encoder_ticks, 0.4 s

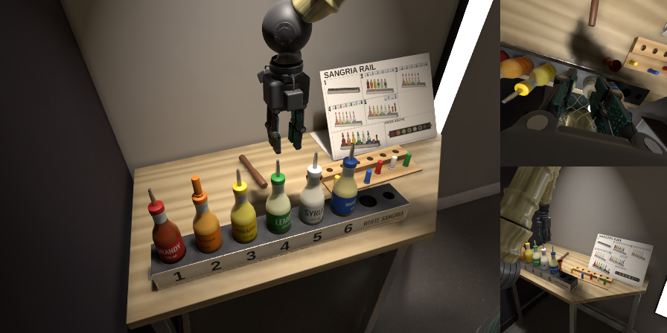R joints 148 13 29 115 -36 -46 63, 641 -72 264, 0 1 -100, -30 -95 -1, 34. Torso joints 603. Camera 208 276 623, 68 -40 -61, -55 -84 -6
3730,2196,2374,3359,1643,1526,2766,34,603

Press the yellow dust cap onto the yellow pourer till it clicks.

3715,2250,2290,3394,1577,1577,2731,34,603
